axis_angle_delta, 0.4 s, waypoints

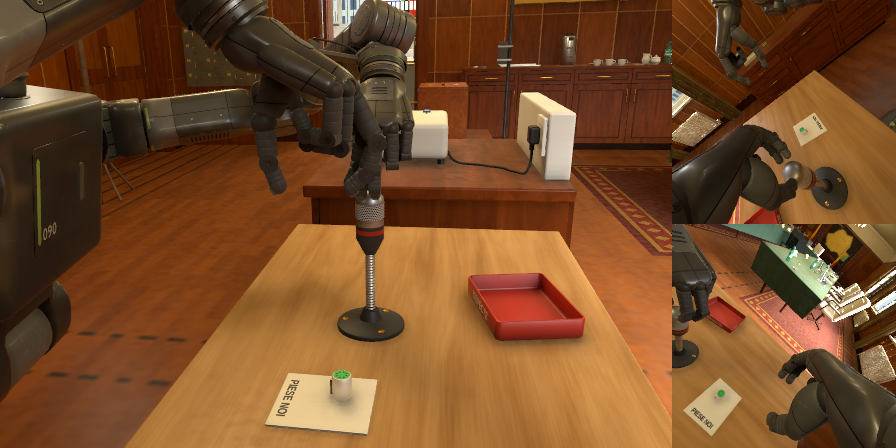R 460 -243 1073, 0 0 -100, 100 0 0, 50, tips 15 15 124, 24 79 125, 6 79 125, -10 40 66, -21 39 60. L 519 -2 1006, 0 0 -100, 10 99 0, 29, tips 15 -27 123, 24 -71 125, 6 -71 124, -10 -40 64, -22 -39 58. Base. Camera 486 -734 1187, -2 95 -30, 100 1 -3

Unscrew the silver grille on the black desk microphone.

right position: 0.0 0.0 0.0; gripper: 5.0; thumb: 0.0 0.0 0.0; index: 0.0 0.0 0.0; middle: 0.0 0.0 0.0; ring: -0.1 0.0 0.0; little: 0.0 -0.1 0.0
left position: 0.1 -0.1 -3.1; rotation: 0.00 0.00 -1.00 7.8; gripper: 3.4; thumb: 0.0 0.7 0.1; index: 0.0 0.1 0.0; middle: 0.0 0.2 0.1; ring: 0.0 0.0 0.2; little: 0.0 0.0 0.1
base: 0.0 0.0 0.0
